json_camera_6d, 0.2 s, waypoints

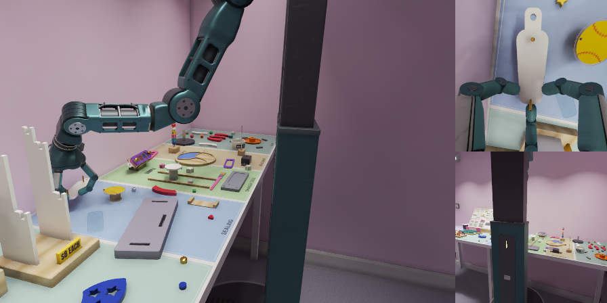R -436 127 853, -3 95 30, 87 17 -46, 37, tips 0 -29 137, 24 14 136, -21 12 135. Base. Camera 428, 3 -95 -30
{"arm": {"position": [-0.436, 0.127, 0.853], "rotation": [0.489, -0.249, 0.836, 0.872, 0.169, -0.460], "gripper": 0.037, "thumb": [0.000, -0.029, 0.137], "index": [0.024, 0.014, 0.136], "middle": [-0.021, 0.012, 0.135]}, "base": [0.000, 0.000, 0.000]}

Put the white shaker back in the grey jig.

{"arm": {"position": [-0.434, 0.102, 0.845], "rotation": [0.490, -0.250, 0.835, 0.872, 0.169, -0.460], "gripper": 0.022, "thumb": [0.000, -0.025, 0.134], "index": [0.020, 0.010, 0.134], "middle": [-0.020, 0.011, 0.135]}, "base": [0.000, 0.000, 0.001]}
